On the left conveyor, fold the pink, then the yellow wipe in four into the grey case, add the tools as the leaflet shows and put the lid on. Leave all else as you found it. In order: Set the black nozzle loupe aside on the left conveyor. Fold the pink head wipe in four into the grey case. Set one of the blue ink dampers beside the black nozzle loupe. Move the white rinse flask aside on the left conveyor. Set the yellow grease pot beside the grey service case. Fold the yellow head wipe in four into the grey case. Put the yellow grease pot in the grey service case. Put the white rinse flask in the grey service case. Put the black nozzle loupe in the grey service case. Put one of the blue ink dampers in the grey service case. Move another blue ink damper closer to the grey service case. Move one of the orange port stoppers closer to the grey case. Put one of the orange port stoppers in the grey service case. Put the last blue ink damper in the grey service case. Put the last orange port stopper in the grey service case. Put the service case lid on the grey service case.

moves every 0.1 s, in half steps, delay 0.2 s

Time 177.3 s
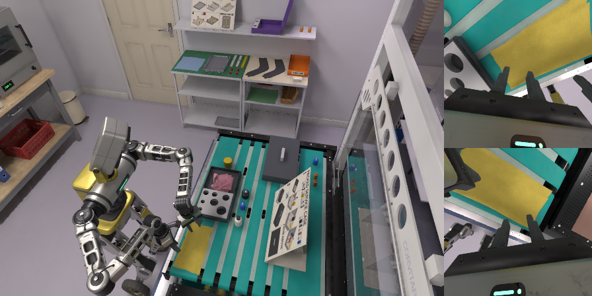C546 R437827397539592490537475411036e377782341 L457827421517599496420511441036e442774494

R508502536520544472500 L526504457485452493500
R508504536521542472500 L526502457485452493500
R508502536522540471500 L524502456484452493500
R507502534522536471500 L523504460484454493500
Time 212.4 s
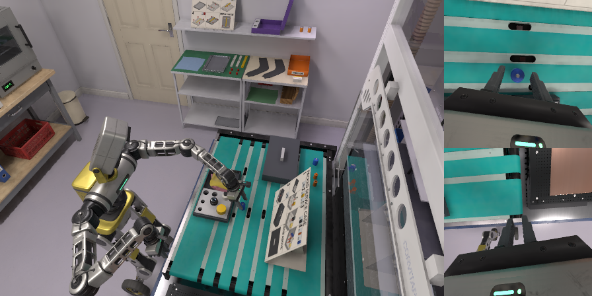C546 R431802377524597493490495401018e366773336 L519835460537591482458500409054e444779516

hold
hold
L500456500
L499410502502502501496
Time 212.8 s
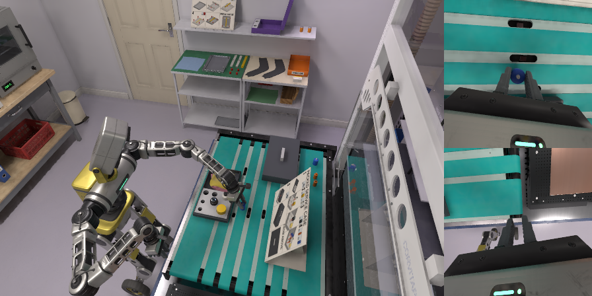C546 R431802377525597493490495401018e366773336 L519837460537591482458500409029e444780516

L494386504500506500500
L481398509500510500500
L452428524500514500500
L421462539501518503500
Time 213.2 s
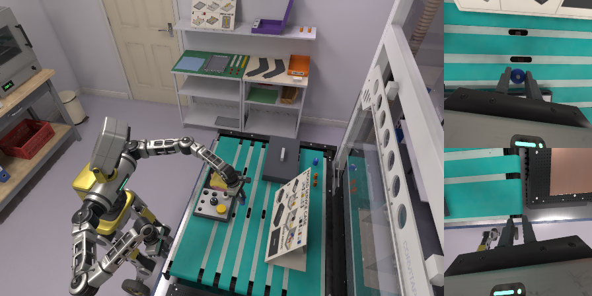C546 R431802377525597493490495401018e366773336 L518822460537591482456500410029e444773517

L403486548501520503500e474484607
L401496549499522502500
L399502549499522502500
L402508548499522502500
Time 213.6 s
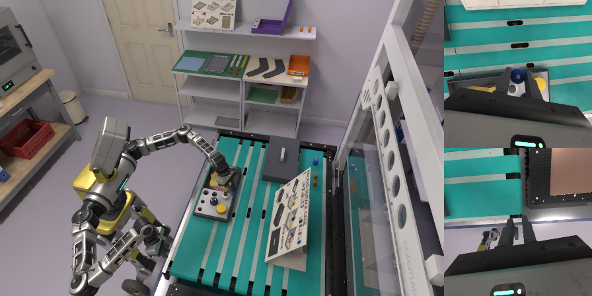C546 R431802377524597493490495401018e366773336 L504811467534591478445501416029e440767535

L418534540499520502500
L441562528499518502500
L469574515
L489568506502504501500
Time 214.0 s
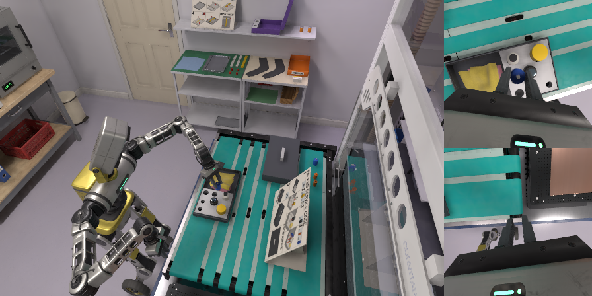C546 R431802377525597493490495401018e366773336 L484814477531591472433500426029e431770554

L497542501
hold
hold
hold
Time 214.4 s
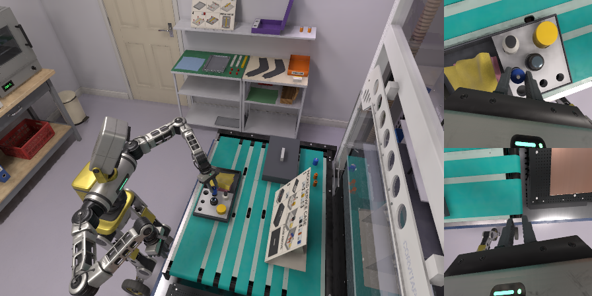C546 R431802377524597493490495401018e366773336 L480827479529591472429500429029e429775558

L502514501
L503528499
L500536500
L500534500e499506502
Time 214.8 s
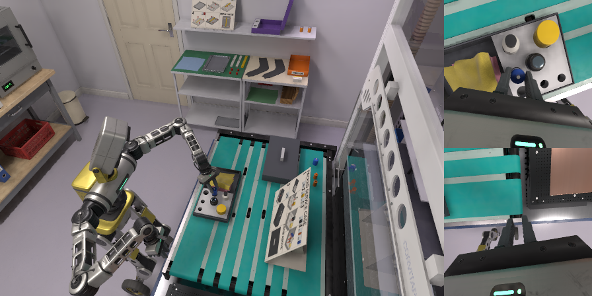C546 R431802377525597493490495401018e366773336 L480829479529592472429500429029e429775558

L500524500e499502502
L500512500500500500515
L500506500500500500511
L500504500
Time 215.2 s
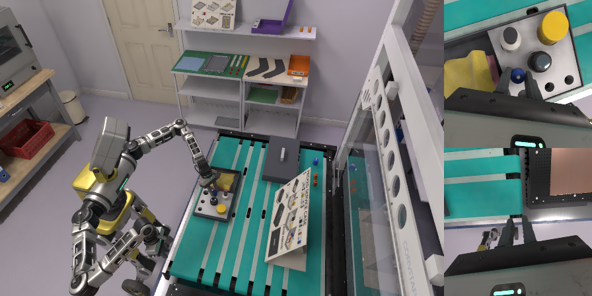C546 R431802377524597493490495401018e366773336 L480835479529591472429500429031e430777557

hold
hold
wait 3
R465500475 L500458500
R430500451 L500414500
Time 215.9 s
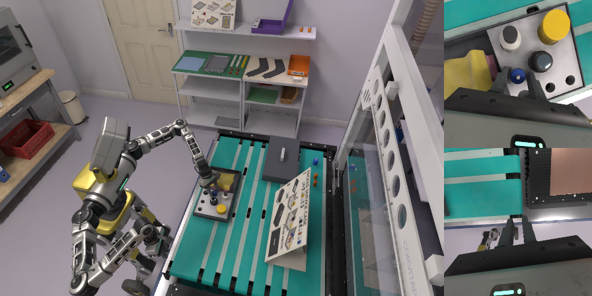C546 R431802377525597493490495401018e366773336 L480836479529591472429500429040e430777557

R414500439 L495394496502496501500
R415500440 L491402491503492503500
R418500443 L475422473504486506500e512456473
R416500442 L453442453507480508500
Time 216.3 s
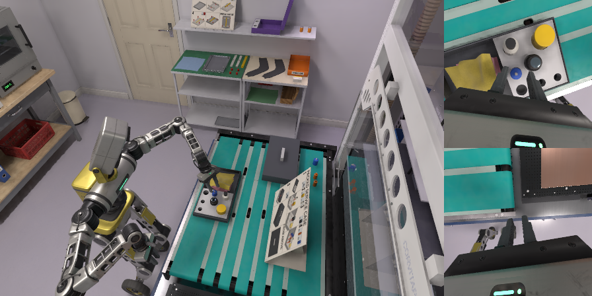C546 R419802369525597493490495401018e351774332 L479821478529592472430500429040e429773557

R415500440 L438460439509478509500
R417500440 L432474432508478506500
R418500443 L433482430508478506500
R422500445e406514534 L431482429508478506500
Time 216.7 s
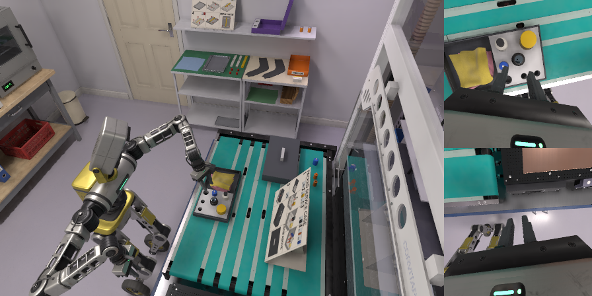C546 R401802356525597493490495401018e326776333 L471808470527594480440500420040e433764549

R450500464e444512523 L431480429506480505500
R483500488e481506507 L435482435506482505500
Re501500498 L461490460505488504500
hold
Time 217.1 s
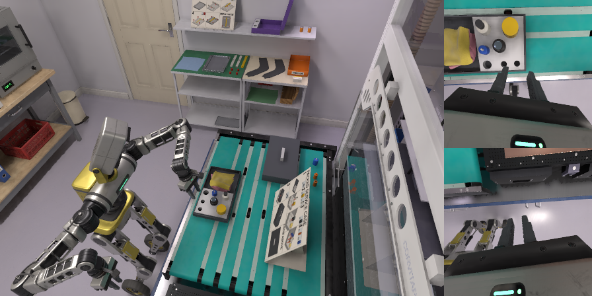C546 R386802345525597493490495401018e307779339 L456804454526596490453504412040e438757532

L500500500
hold
hold
B497500505
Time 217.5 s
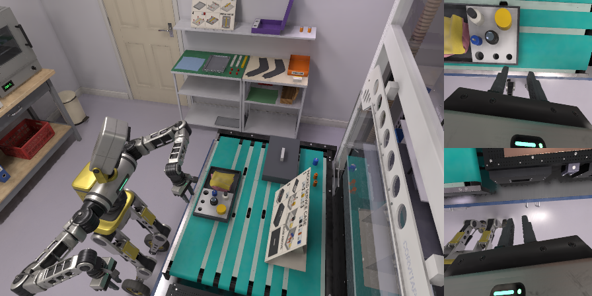C546 R386802345525597493491495401018e307779339 L451802449525597493458505409040e439754525

B493500515
B487500526
B482499536
L499500502 B477499546
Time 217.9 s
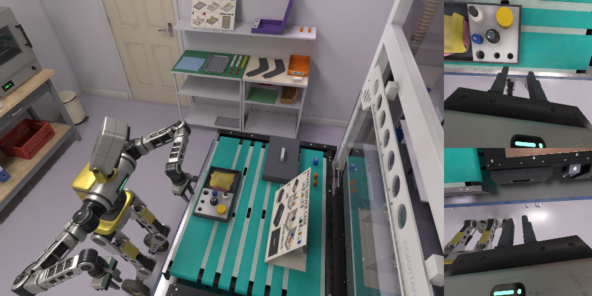C546 R387802346525597493492495400018e309779339 L450802452525597494460505409040e436754527

R500500500 B473499555
R501500503 L499500502 B470498562
L499498502 B467498568
R500500500 B464498574
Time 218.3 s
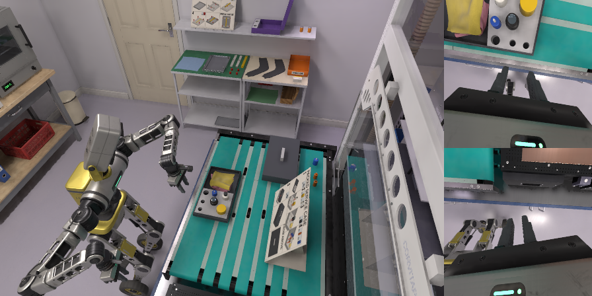C546 R393802355525597497505495400018e316779337 L441802468525597497472504404040e418754541

L499498502501498498500 B462497578
L499500502 B461497580
L498500499500500500500 B461497580
B461497579
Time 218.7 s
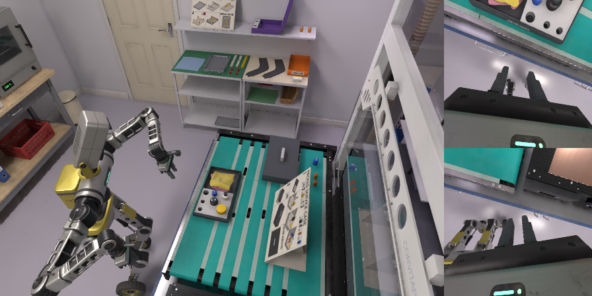C546 R400802371525597502527495404018e329778337 L423802492526597503494505400040e384754558

L500500500 B462497578
B464498574
B467498569
B470498562
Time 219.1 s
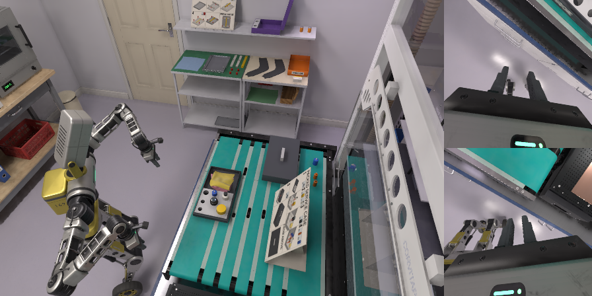C546 R404802390524597508549495413018e343778340 L397802512525597509518504402040e344754567

B473498555
B478499546
L503500499 B482500536
B487500526
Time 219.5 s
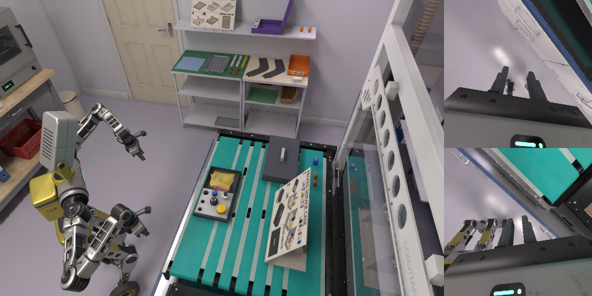C546 R403802405522597513565495424018e353778344 L373802524522597513536504407040e311754568

R501500498 B492500516
R500500496 L501500498 B499500507
L503502499 B505500505
B512500510
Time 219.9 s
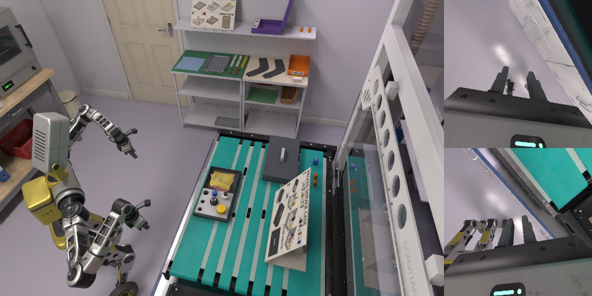C546 R402802411521597514571495430018e357779347 L362802527521597515544504410040e296754566

B519500519
B527501526
R503502503 B534501533
B540501540
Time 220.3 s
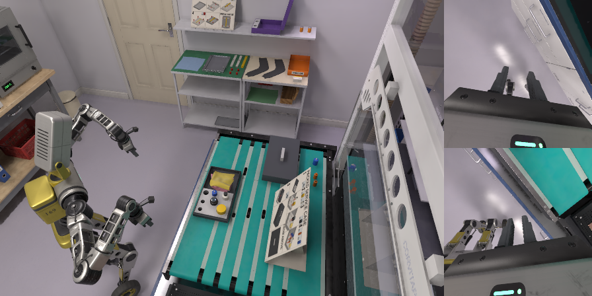C546 R407802417521597515573495432018e364779351 L364802532521597516547505412040e297754569

R501500503 L499500502 B546502546
B551503551
B556503556
R501500503 B561503560
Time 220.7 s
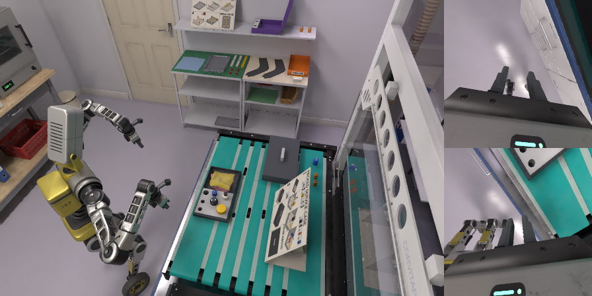C546 R423802442519597518580495441018e388779372 L367802551519597518556505418040e296754580

B565504564
B568504567
B570504570
B572505571
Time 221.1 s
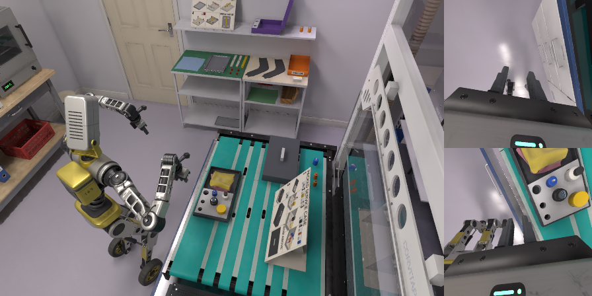C546 R443802484515597521590495456018e421778409 L368802581515597521570505429040e293754597

R499500502 B572505571
B572505571
L497500501 B571505571
B570505570
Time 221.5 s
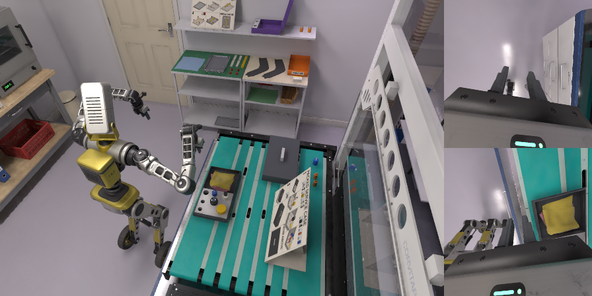C546 R455802538510597523597495476018e450778459 L362802617510597524584505445040e285754616

B568504567
B565503564
L501500498 B561503561
B557503556
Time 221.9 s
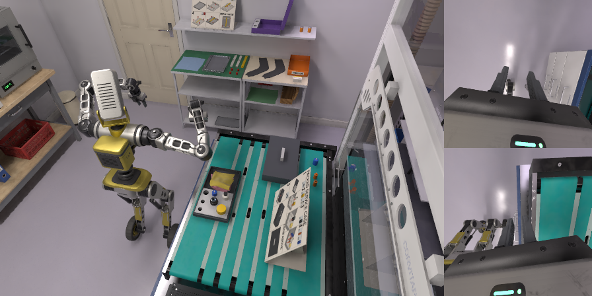C546 R456802592505597525600495497018e468778514 L348802650505597525593504464040e274754633

R499498497 B552503551
B546502545
B539501540
B533501533
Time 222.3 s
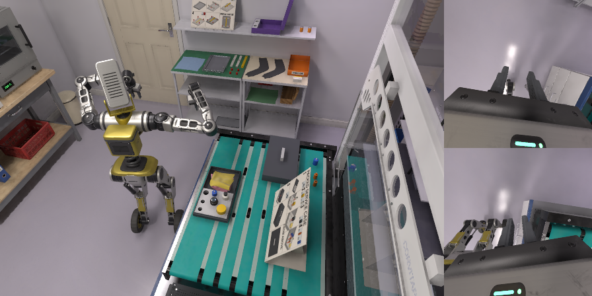C546 R449802636501597525599495514018e473778560 L333802674501597526598504480040e262754645

B527501526
R501500498 B520500519
B512500512
R502500495 L503498497
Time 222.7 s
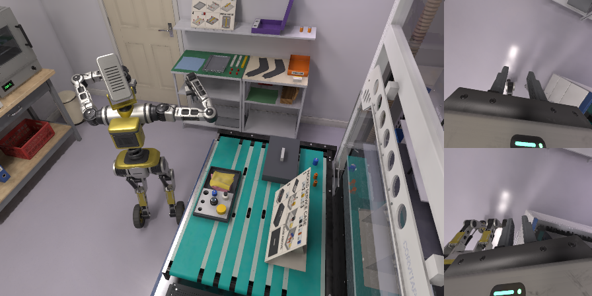C546 R441802661499597525597495524018e473778589 L321802687498597526599504490040e254754651

B502500499
B505500495
R501500503 B509500491
L500502504 B513500487
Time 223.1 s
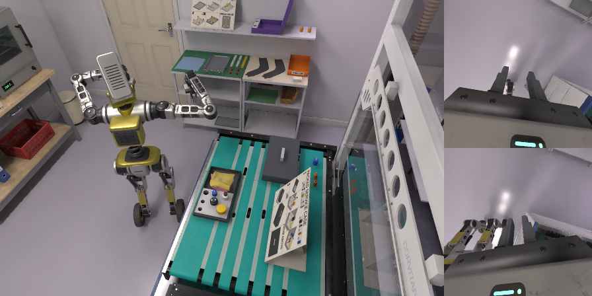C546 R439802665498597525597495526018e472779594 L319802690498597526600504492040e253754652

B517500484
B521499480
B525499476
B528499473
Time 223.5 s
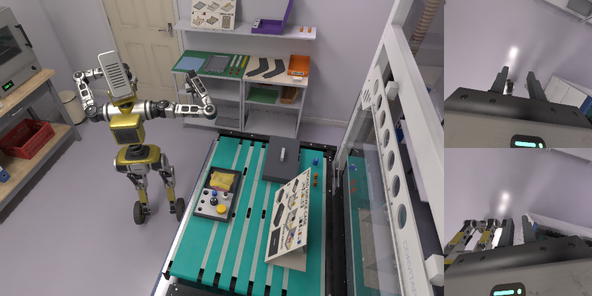C546 R442802667499597526597495522018e472779594 L323802696498597526599505489040e255754661

B531499469
R500500500 B534499466
B538499462
L502500501 B541499459
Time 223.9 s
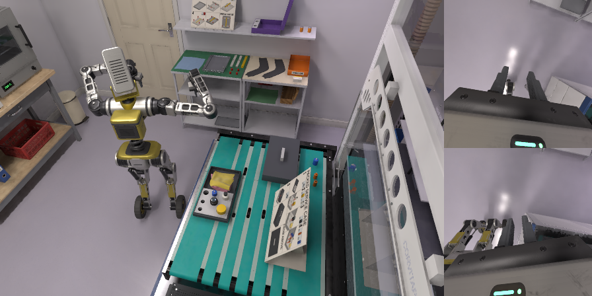C546 R448802671501597526599495514018e472779596 L331802709501597526598505481040e261754680

R500500500 B544498456
B547498453
B550498450
B553498447
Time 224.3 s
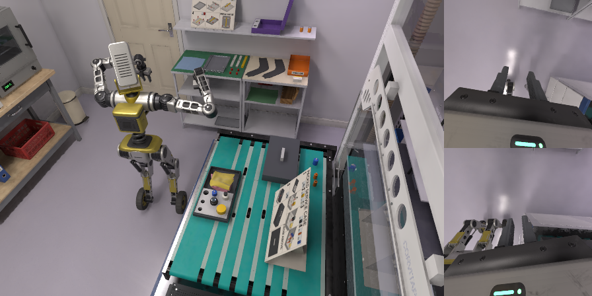C546 R457802675504597525600495502018e472779597 L346802727504597526595505469040e273754706

L500500500500502500500 B556497445
B558497442
R503502499 B560496439
B563496437
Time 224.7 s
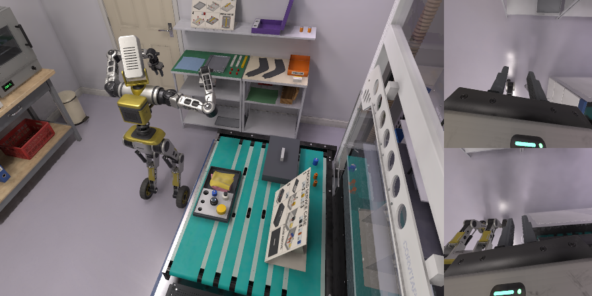C546 R469802678508597524599495486018e472779600 L368802748508597525589505454040e292754739

B565496435
L502502501 B567496433
B569496432
B570496430
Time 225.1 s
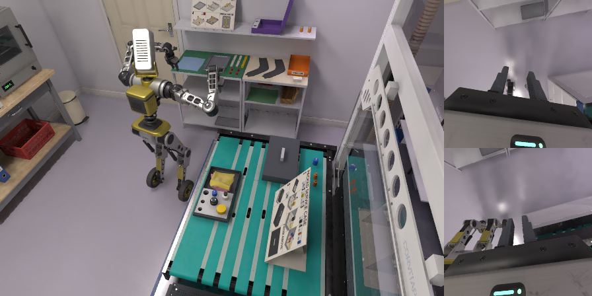C546 R485802680513597522595495468018e473779602 L398802767512597523578505438040e322754773

B571495428
B573495427
B574495426
B575495425
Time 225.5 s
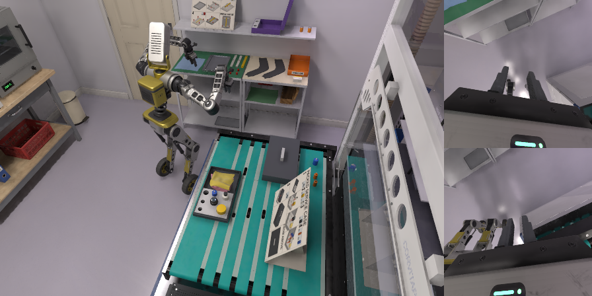C546 R502802679517597519586495449018e474779605 L436802782517597520564504423040e363754803

B576495424
B577495424
B577494423
B577494423
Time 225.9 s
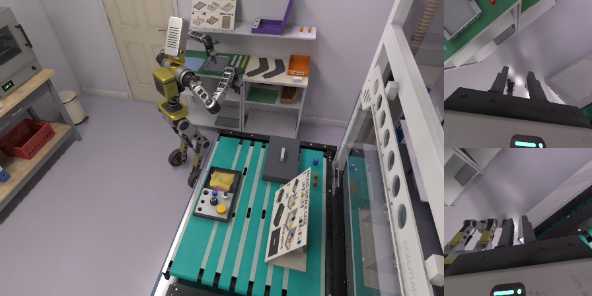C546 R520802673521597515572495431018e476779608 L479802789521597515545505411040e412754826

B576495423
B576495423
B576495424
B576495424
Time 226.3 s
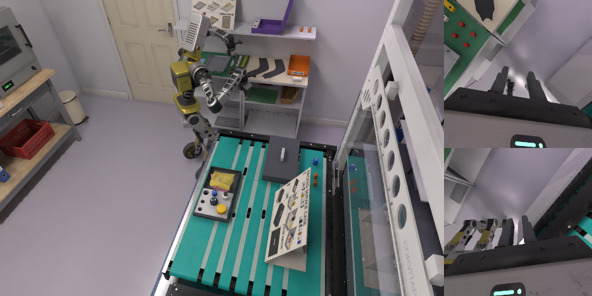C546 R537802664524597510555495416018e479779610 L523802785524597510523505403040e467754837

L501500498 B575495425
R498500499 B574495426
B573495427
B572495428
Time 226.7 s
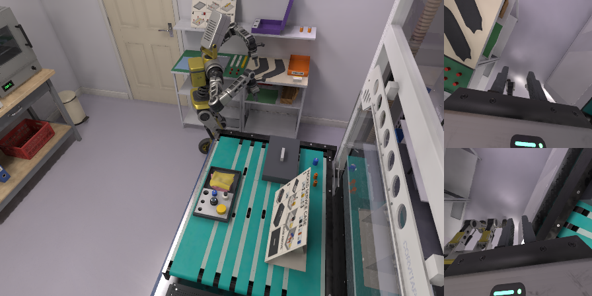C546 R551802651525597504534495406018e482779612 L565802772525597504500505400040e522754836

B571495430
B569496431
B567496433
R500500500 B565496435
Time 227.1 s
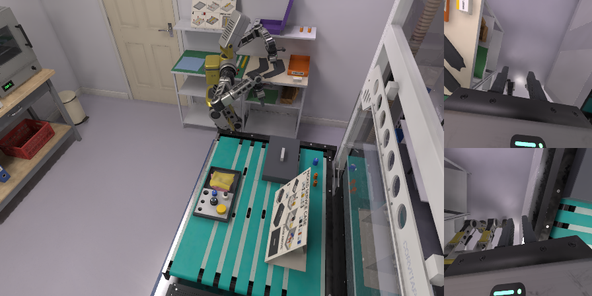C546 R561802636526597499513495401018e485779612 L601802751526597499479505402040e572754822

B563496437
B560497439
B558497442
B555497445
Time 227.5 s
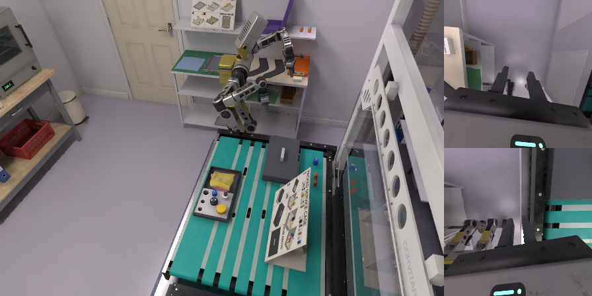C546 R567802620525597494493495400018e488779612 L629802726525597494460505408040e615754801

L500500500 B553497447
B550498450
R500500500 B547498453
B544498456
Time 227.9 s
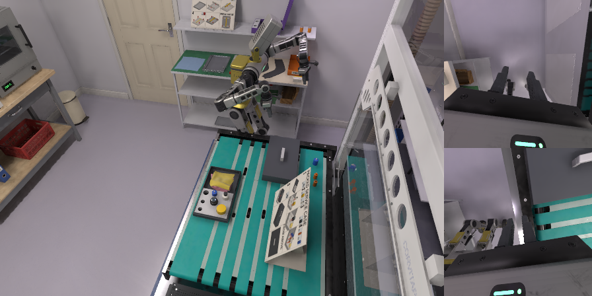C546 R570802607523597490477495403018e491779612 L648802700524597490445505416040e647754777

B541499459
B538499462
B535499465
B531499469
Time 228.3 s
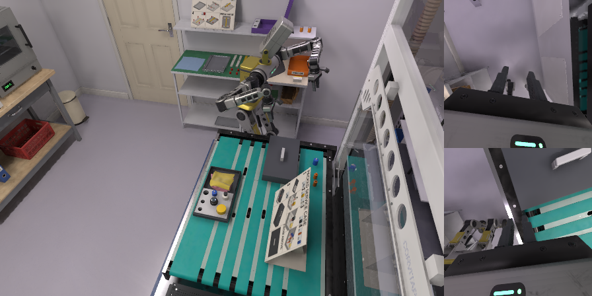C546 R570802595522597487464495407018e493779611 L661802678522597487435505425040e670754754

B527499473
B524500476
B521500479
R502500501 L501500503 B517500483
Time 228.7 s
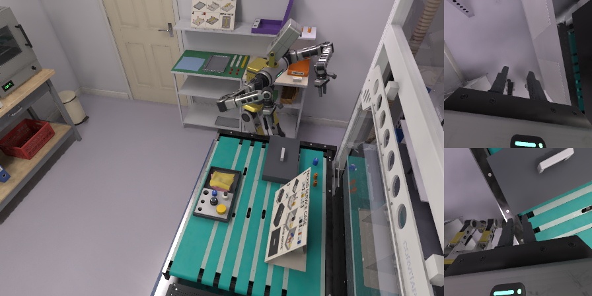C546 R570802587520597485455495411018e494779611 L668802661521597485428505431040e684754736

L501500503500498500500 B513500487
B509500491
B505500495
R500500500
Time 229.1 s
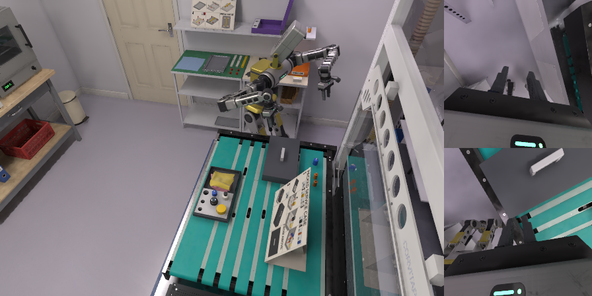C546 R569802583519597484450495413018e495779610 L671802651520597484424505435040e691754725

hold
hold
hold
hold
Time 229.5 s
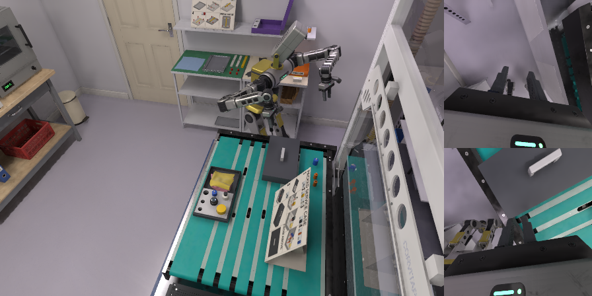C546 R569802583519597483450495414018e495778610 L671802650520597484424505435040e692754724

B506500500
B518500500
B534500500
B548500501
B555500501
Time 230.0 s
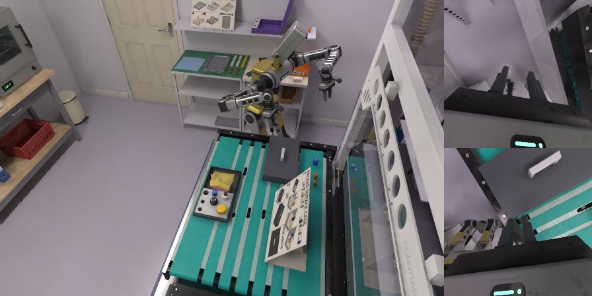C546 R571802581520597483450495414018e497778608 L673802649520596483424505435040e695754722

B555500501
B550500500
B540500500
B524500500
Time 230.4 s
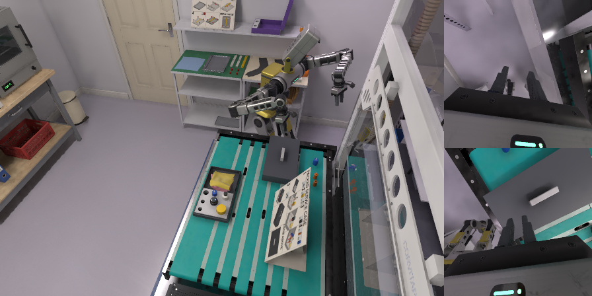C546 R589802566519597483450495414018e515779594 L691802634520597484424505435040e711754708

hold
hold
hold
hold
